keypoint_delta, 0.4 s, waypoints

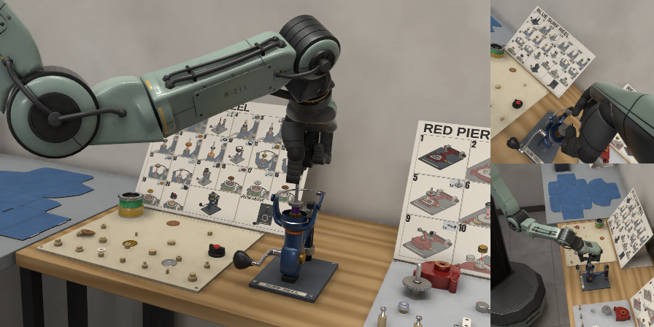R 101 254 882, -1 100 2, 28 -2 96, 12, tips 22 34 128, 24 79 131, 8 52 89, -13 48 79. Base. Camera 440, 1 25 97, 100 -5 0

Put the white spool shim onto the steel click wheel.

R424495521499501503500501493t500503500i500496500m500500501r500500501 B500500500
